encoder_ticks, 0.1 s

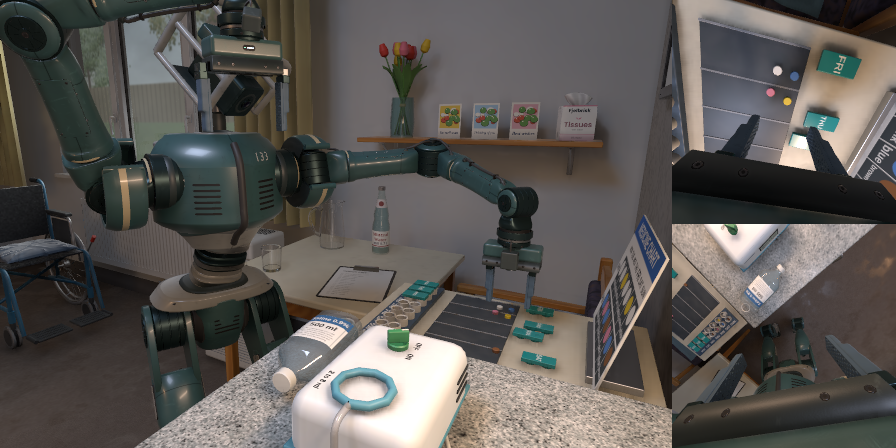R joints 152 20 -110 87 -33 99 -119, 347 -64 1284, 0 0 -100, 0 -100 0, 110. L joints 106 66 -119 82 99 -77 -51, 478 456 920, 0 0 -100, 90 44 0, 66. Torso joints 392. Base. Camera 999 -333 1287, -81 54 -23, 56 83 0
3780,2271,793,3036,1670,3177,696,110,3249,2800,696,2982,3169,1177,1471,66,392,0,0,2048

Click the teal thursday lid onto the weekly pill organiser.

3779,2271,793,3036,1671,3177,696,110,3184,2714,720,2799,3215,1188,1366,66,392,0,0,2048
